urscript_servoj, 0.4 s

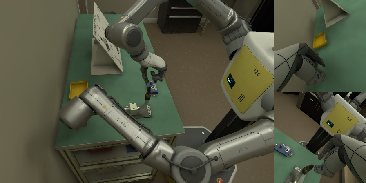R joints 123 29 -124 74 -17 96 34, 519 0 223, 0 0 -100, -99 -11 0, 9, tips 16 32 134, 16 68 135, 7 47 81, -11 43 71. L joints 70 32 -42 66 82 -73 -27, 800 104 77, 0 0 -100, -42 91 0, 17, tips 16 -33 134, 26 -66 136, 7 -66 135, -11 -47 60. Torso joints 652. Base. Camera 638 488 688, -9 -67 -74, -100 5 8
servoj([2.1489, 0.5125, -2.1580, 1.2959, -0.2975, 1.6687, 0.5923]) # right
rq_move(232) # right
set_thumb([0.016, 0.032, 0.134]) # right
set_index([0.016, 0.068, 0.135]) # right
set_middle([0.007, 0.047, 0.081]) # right
set_ring([-0.011, 0.043, 0.071]) # right
servoj([1.2175, 0.5523, -0.7319, 1.1438, 1.4300, -1.2721, -0.4745]) # left
rq_move(213) # left
set_thumb([0.016, -0.033, 0.134]) # left
set_index([0.026, -0.066, 0.136]) # left
set_middle([0.007, -0.066, 0.135]) # left
set_ring([-0.011, -0.047, 0.060]) # left
set_torso([0.652])
set_base([0.000, 0.000, 0.0000])

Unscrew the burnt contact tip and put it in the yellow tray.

servoj([2.0887, 0.4950, -2.1616, 1.3218, -0.3317, 1.5921, 0.5908]) # right
rq_move(231) # right
set_thumb([0.015, 0.032, 0.134]) # right
set_index([0.017, 0.069, 0.135]) # right
set_ring([-0.011, 0.044, 0.071]) # right
servoj([1.2153, 0.5548, -0.7316, 1.1510, 1.4290, -1.2723, -0.4705]) # left
rq_move(251) # left
set_thumb([0.015, -0.050, 0.129]) # left
set_index([0.024, -0.056, 0.132]) # left
set_middle([0.007, -0.060, 0.133]) # left
set_ring([-0.011, -0.046, 0.060]) # left
set_base([0.000, 0.000, -0.0002])
